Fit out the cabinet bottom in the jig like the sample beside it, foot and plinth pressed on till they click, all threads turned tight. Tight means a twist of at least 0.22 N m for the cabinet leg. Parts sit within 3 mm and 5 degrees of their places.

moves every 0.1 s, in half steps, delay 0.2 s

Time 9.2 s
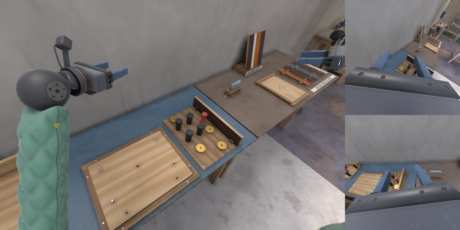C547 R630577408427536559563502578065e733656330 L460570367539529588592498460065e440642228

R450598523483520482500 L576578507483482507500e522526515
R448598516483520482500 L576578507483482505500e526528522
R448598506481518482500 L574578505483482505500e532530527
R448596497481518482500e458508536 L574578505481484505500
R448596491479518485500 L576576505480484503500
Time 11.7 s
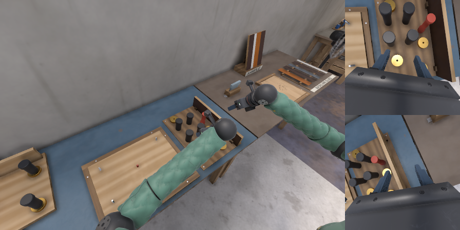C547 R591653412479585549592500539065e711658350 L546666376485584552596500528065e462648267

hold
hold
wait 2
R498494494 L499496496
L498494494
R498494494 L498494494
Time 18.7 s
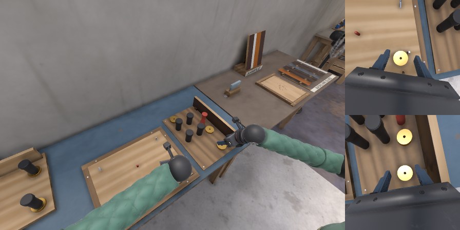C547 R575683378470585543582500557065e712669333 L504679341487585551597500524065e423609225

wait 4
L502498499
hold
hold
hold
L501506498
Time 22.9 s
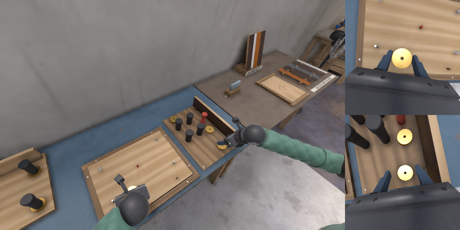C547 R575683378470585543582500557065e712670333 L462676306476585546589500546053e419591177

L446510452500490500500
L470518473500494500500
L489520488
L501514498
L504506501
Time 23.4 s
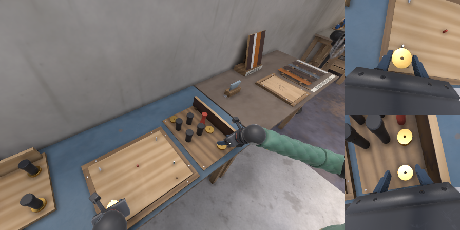C547 R575683378470585543582500557065e712669333 L447679294472585544584500554053e423584160

hold
hold
hold
hold
hold
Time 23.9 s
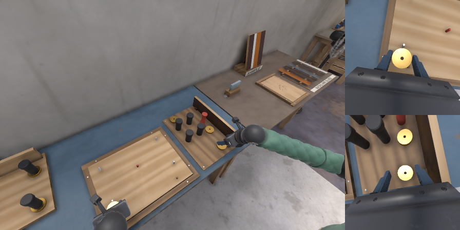C547 R575683378470585543582500557065e712669333 L447680294472585544584500554053e423585160

L504496501
hold
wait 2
R504508501 L496498509
R505522503 L489500521
R505540503 L481504536
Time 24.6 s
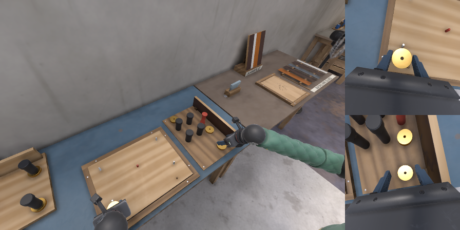C547 R575683378470585543582500557065e712669333 L448680294472585544584500554053e423585160

R504550501e511492503 L476506542
R504546499e515476525 L480506534
R504528501e513470534 L488506518
R504512499e504482524 L498512507
L502516501
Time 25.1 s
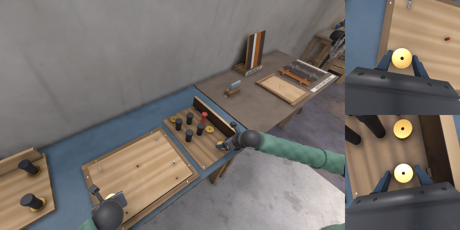C547 R576693378470585543582500557065e715667334 L442682302472585544584500554053e421588167

L504522499
L503526497
L504530499
R502500501 L502524499e497508519
L502512499
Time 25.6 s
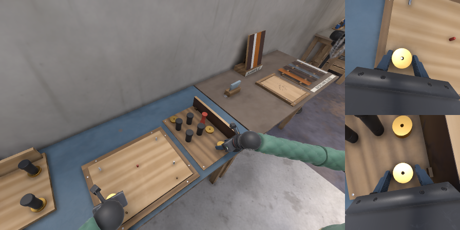C547 R576694378470585543582500557065e716665336 L442688303472585544584500554053e421590169

hold
L504498499
hold
hold
hold
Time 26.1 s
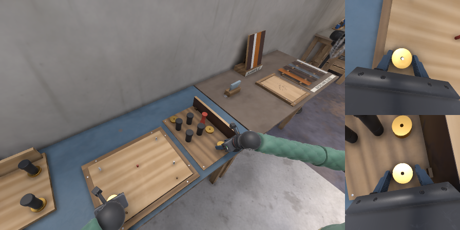C547 R576695378470585543582500557065e716665336 L442692303472585544584500554053e421591171

R502498501
R505498503
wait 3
R502498499500500500460 L504498499500500500512
R502498499500500500460
R502498499500500500460
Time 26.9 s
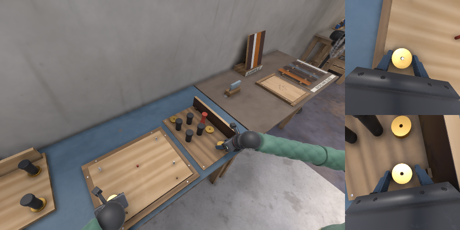C547 R576695379470585543582500557065e717664336 L442692303471585544584500554053e421591171

R502498499500500500490
R502494499500500500490 L502492499
R504484499500500500490 L502482499
R497470495 L502464501
R475456482500498500500 L507438504500498500500
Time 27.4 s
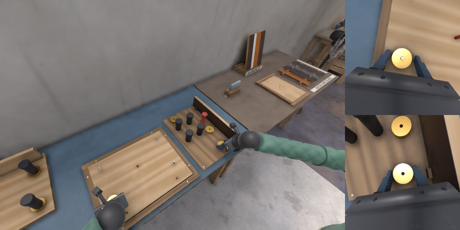C547 R576694379470585543582499557052e716664337 L442691303472585544584500554065e421591171

R450452468501494502500 L513418511500496500500
R430458454500492500500e418532519 L525410522500490500500
R420468447500492500500e411518540 L535414532500486500500
R415472446498492501500e408502557 L539418537500484500500
R415474446498492501500e409494561 L535432532498486501500
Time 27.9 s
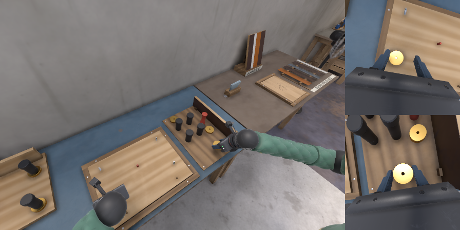C547 R564684371469585542580499561052e706668340 L445674306470585543581500558065e420587170

R415476444500492500500e403496555 L527448524498490501500
R412476440501490502500e397498548 L521466515500494500500
R412478440500490500500e394500538 L512478505500496500500
R414480442498492501500e394500530 L507488502
R412482442498492501500e392498522
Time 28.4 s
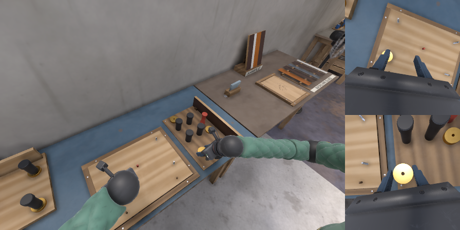C547 R541679357465585540575499567052e682668354 L452661313466585539575500566065e418587179

R417488445500492500500e399500516
R422492446501492502500e404496513
R437504457501492502500e424494512 L504496499
R464514474e457490511
R487520489498498501500e482490511
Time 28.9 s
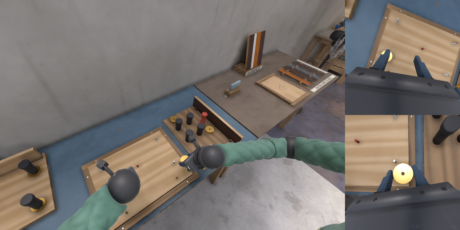C547 R519676343463585537570499571052e655668359 L452660313466586539575500566065e418587181

R499514496e496492507
R502508499e497496505
hold
hold
hold
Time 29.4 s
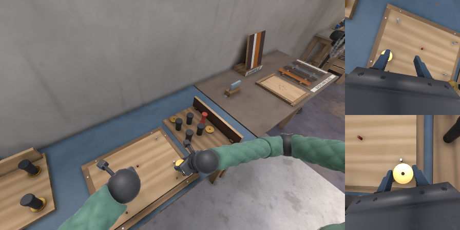C547 R515681341462585536569500573052e651666361 L452660313466585539575500566065e418587181

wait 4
R504496499
hold
R504496499
hold
hold
R494498508e487480520
R482500517e477464537
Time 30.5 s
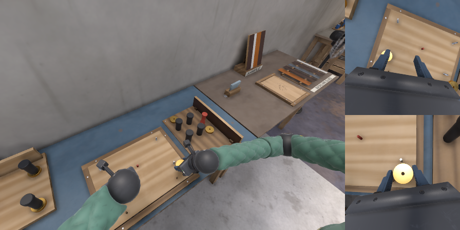C547 R515681341462585536569500573052e651666362 L452660313466585539575500566065e418587181

R470502529e471468532
R465506534
R472506526
R485508514
R495510505
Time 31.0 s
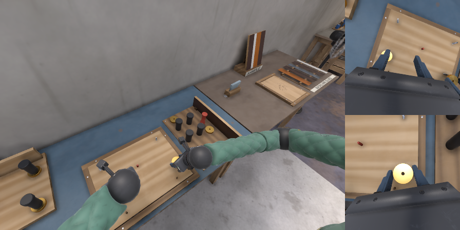C547 R509682347462585536569500573052e647660367 L452660313466586539575500566065e418587181

R502516501
R504522499
R504528499
R502528499
R502524499
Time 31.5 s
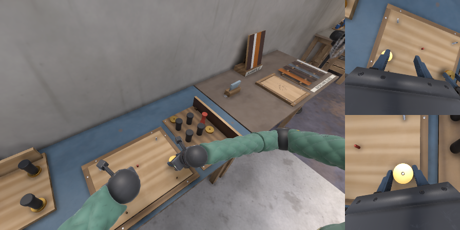C547 R507686349462585536569500573052e646661366 L452660313466585539575500566065e418587181

R502512499
hold
hold
R504498499500500500513 L504498499500498500495
hold
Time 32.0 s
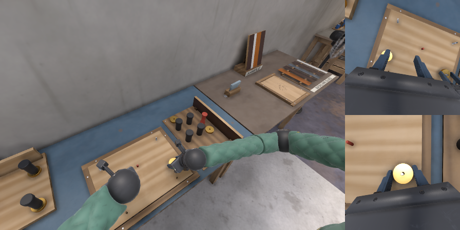C547 R507692349462585536569500573052e647663365 L452660313466585539575500566065e418587181

hold
R502496499 L502496499
R501494498 L502496501
R501482498 L509496510501498498500
R504468501 L519498524500496494500
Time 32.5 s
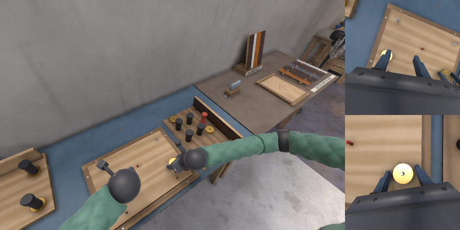C547 R507692349462585536569500573065e647663365 L452660313466586539575500566060e418587181

R520450513501502502500 L535500545501492489500e494516564
R539438529500504500500 L546502564500488484500e494522588
R560440546500508500500 L556502580499484480500e497528608
R578450560500510500500 L563502589498482478500e502532617
R590460565500512500500 L565502590499480480500e506532618
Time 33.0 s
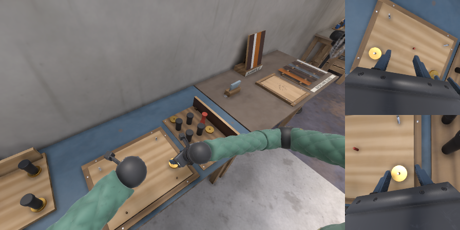C547 R512681353463585537570500571065e650660368 L459661324471589537569493572060e417590192

R590462565500512500500 L562502587497480480500e512532615
R589466563500512500500 L560502586497480480500e517530613
R590466565502512499500 L560502588495480481500
R590468567500512500500 L563502589493480481500
R590468567500512500500e588450514 L563502589492480484500
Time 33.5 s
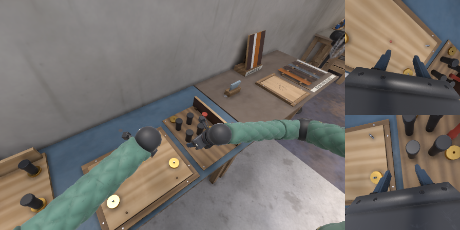C547 R534671369467585540577500563065e671651374 L475662347483594530553483583060e419597221

R590470567500512500500 L560502588492480486500
R590466567500512500500 L563502589492478486500e545522616
R588468566500510500500 L560502586490478486500
R587468564502510499500 L558500586491478488500
R587468562502512499500 L558502588489478490500
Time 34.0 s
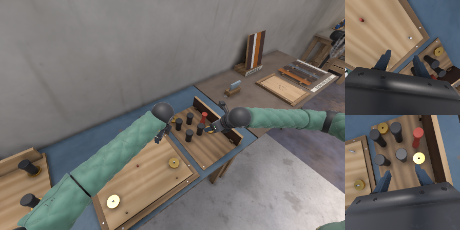C547 R558663387471585544584500555065e695638376 L491664371492598519534484593060e429604250

R579470556500512500500 L558504586489478490500
R559476544500508500500 L557506584490478492500
R539484529499504498500 L554508581488478493500
R521488515 L551514577488480495500
R510492506500502500500 L543520567489482497500
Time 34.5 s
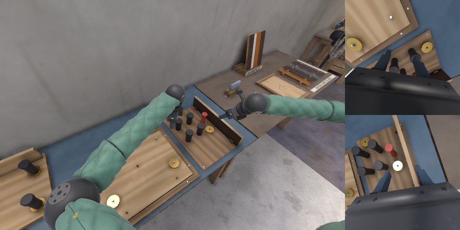C547 R578657402475585546588500548065e716625374 L507666394498600507513493599060e444609277

L528524542494488500500
R501496496 L513524519498494501500
L503520503
L501510498
hold
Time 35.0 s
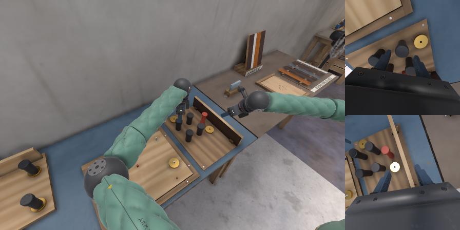C547 R580656404475585546588500547065e718622374 L515672407500600500501500600060e459611293

hold
hold
hold
L499498496
R497496495 L496498493
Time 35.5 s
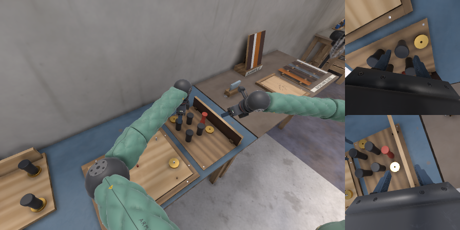C547 R580656404475585546588500547065e719622373 L516673407500600500501500600060e460612293

R495496495
hold
L499496498
hold
hold
L499504496
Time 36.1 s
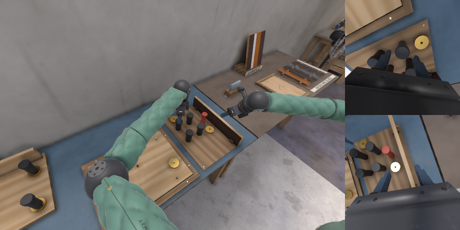C547 R579656403475585546588500547065e718623374 L515673407500600500501500600060e459612293

L499514496
L499528496
L499538498
L499536498
L499526498
